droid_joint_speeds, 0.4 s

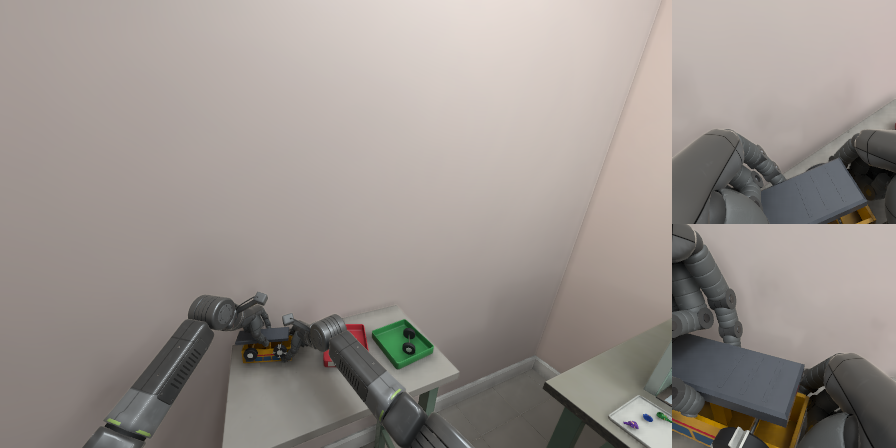R joints 58 -2 -41 49 35 -47 40, 674 69 815, 1 54 -84, 100 1 1, 27, tips 21 17 124, 17 74 125, 6 45 63, -10 43 56, -22 42 51. L joints 57 16 -30 68 39 -69 29, 673 125 877, 0 -38 -93, -100 0 0, 22, tips 15 -24 124, 15 -76 125, 6 -45 62, -10 -43 56, -22 -41 51. Torso joints 258. Base. Camera 121 -9 1393, 95 -12 -30, -12 -99 1

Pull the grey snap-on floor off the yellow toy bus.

[0.00, 0.06, -0.05, 0.10, 0.16, 0.05, 0.06, 0.72, 0.005, -0.106, 0.037, -0.009, 0.105, 0.042, 0.000, 0.000, 0.000, 0.000, 0.000, 0.000, 0.000, 0.000, 0.000, -0.08, 0.25, 0.05, 0.26, -0.01, -0.10, 0.23, 0.91, -0.006, 0.051, 0.027, -0.010, -0.049, 0.030, 0.000, 0.000, 0.000, 0.000, 0.000, 0.000, 0.000, 0.000, 0.000, 0.000, 0.000, 0.000, 0.000]
